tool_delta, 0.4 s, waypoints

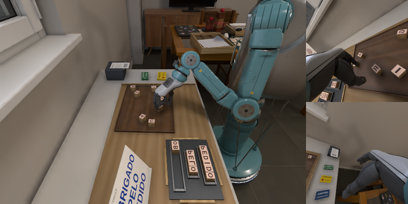R 120 107 927, 0 100 0, -84 0 54, 96, tips 15 -12 123, 21 106 124, 4 106 125. L 42 472 547, 0 100 0, 86 0 50, 26, tips 15 -19 124, 15 -75 126, 6 -43 74. Base. Camera 555, 0 64 77, 100 1 0

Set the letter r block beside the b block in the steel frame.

R500500500 L542511519499500487501t500500500i500500500m500500500 B500500500
